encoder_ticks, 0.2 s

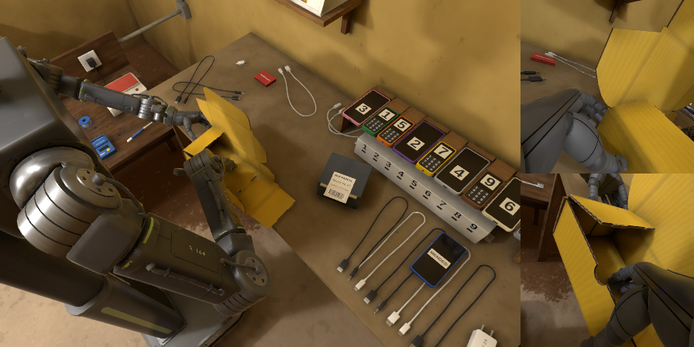R joints 25 35 -72 118 16 -67 40, 337 -29 871, -11 -6 -99, 79 60 -12, 81, tips 13 -7 103, 18 89 104, 3 89 105, -10 90 102, -23 88 86. L joints 6 54 -52 102 -4 10 116, 397 120 904, -1 -91 -41, -100 1 0, 58, tips 9 -6 104, 17 -77 105, 3 -76 106, -11 -73 102, -23 -72 92. Torso joints 850. Base. Camera 167 -533 1668, 29 46 -84, 77 -64 -9
2328,2446,1231,3396,2233,1281,2499,81,13,-7,103,18,89,104,3,89,105,-10,90,102,-23,88,86,2116,2663,1453,3203,1999,2161,3369,58,9,-6,104,17,-77,105,3,-76,106,-11,-73,102,-23,-72,92,850,0,0,2048

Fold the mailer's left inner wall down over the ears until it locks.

2337,2432,1225,3360,2276,1274,2481,80,13,-6,103,18,89,104,8,89,108,-10,91,102,-23,88,86,1945,2585,1633,3262,2000,2060,3301,58,13,-5,104,17,-76,106,3,-74,105,-11,-73,102,-23,-72,92,849,0,0,2048
